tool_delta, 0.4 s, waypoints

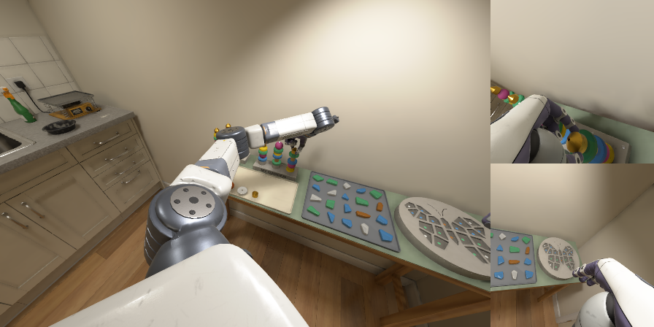R 365 186 138, 0 100 0, 89 0 46, 96, tips 15 -12 123, 21 106 124, 4 106 125, -13 107 122, -28 104 102. L 235 446 638, 1 100 0, 44 0 -90, 12, tips 10 -27 124, 19 -64 126, 7 -45 69, -10 -42 62, -22 -40 56. Base. Head 63 40. Camera 609, 0 64 77, 100 0 0

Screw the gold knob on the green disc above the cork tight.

R500500499 L500500500500499501488t498480498i503519495m500500499r500500499l500500500 B500500500 E496499
